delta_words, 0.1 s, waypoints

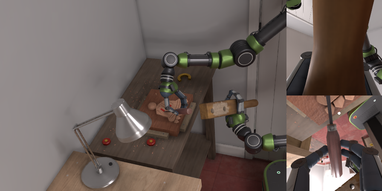R -11 1138 1265, 33 84 -43, 80 0 60, 22, tips 0 -19 145, 12 19 145, -12 20 146. L 225 1047 1233, -1 -74 67, -75 45 49, 0, tips 0 3 142, 12 0 142, -12 -12 145. Base. Camera 1275, -10 63 77, 99 16 0

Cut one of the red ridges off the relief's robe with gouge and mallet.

R left 2 away 3 tipaway 0 close 15t500523490i500479491m500481492 L right 1 up 1 away 1 tipnear 1t500481488i500521487m500500500 B500500500
